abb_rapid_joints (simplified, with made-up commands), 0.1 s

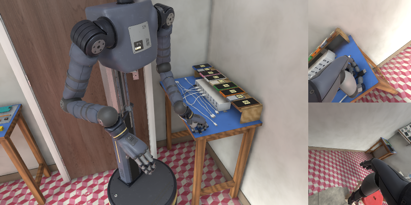R joints -28 13 17 131 29 -71 -14, 341 -301 209, 0 0 -100, 99 17 0, 96, tips 15 -12 123, 21 106 124, 4 106 125, -13 107 122, -28 104 102. L joints -12 14 -36 88 -39 -72 100, 339 206 -3, 5 6 -100, -65 -76 -8, 7, tips 18 -31 106, 18 -63 108, 7 -44 74, -10 -40 66, -21 -39 59. Torso joints 927. Base. Camera 752 -673 830, -55 64 -54, 78 62 -5
T_ROB_R: MoveAbsJ [-27.5,13.2,17.0,131.4,28.5,-70.6,-13.8], v10, fine, tool0;
T_ROB_R: g_MoveTo 96.0;
T_ROB_R: Set_thumb [15.0,-12.1,123.0];
T_ROB_R: Set_index [21.1,105.7,124.2];
T_ROB_R: Set_middle [3.9,106.4,125.3];
T_ROB_R: Set_ring [-12.6,106.8,121.6];
T_ROB_R: Set_little [-28.2,104.4,102.2];
T_ROB_L: MoveAbsJ [-11.9,13.8,-35.5,87.8,-39.4,-72.3,100.3], v10, fine, tool0;
T_ROB_L: g_MoveTo 7.2;
T_ROB_L: Set_thumb [17.6,-31.1,106.3];
T_ROB_L: Set_index [17.7,-63.0,108.1];
T_ROB_L: Set_middle [6.5,-43.5,74.0];
T_ROB_L: Set_ring [-9.6,-39.9,66.2];
T_ROB_L: Set_little [-20.9,-39.1,59.5];
Set_torso [926.7];
Set_base [0.0,0.0,0.0];

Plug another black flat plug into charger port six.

T_ROB_R: MoveAbsJ [-27.4,13.2,16.9,131.4,28.5,-70.7,-13.8], v10, fine, tool0;
T_ROB_R: Set_thumb [14.9,-12.0,123.1];
T_ROB_R: Set_index [21.1,105.6,124.3];
T_ROB_R: Set_middle [3.9,106.3,125.3];
T_ROB_R: Set_ring [-12.6,106.7,121.6];
T_ROB_R: Set_little [-28.2,104.3,102.2];
T_ROB_L: MoveAbsJ [-11.8,13.9,-35.5,87.2,-39.2,-71.7,100.2], v30, fine, tool0;
T_ROB_L: g_MoveTo 7.7;
T_ROB_L: Set_thumb [17.8,-31.0,106.4];
T_ROB_L: Set_index [17.0,-63.3,107.8];
T_ROB_L: Set_middle [6.5,-43.6,74.2];
T_ROB_L: Set_little [-20.7,-39.1,59.5];
Set_base [0.2,0.0,0.0];
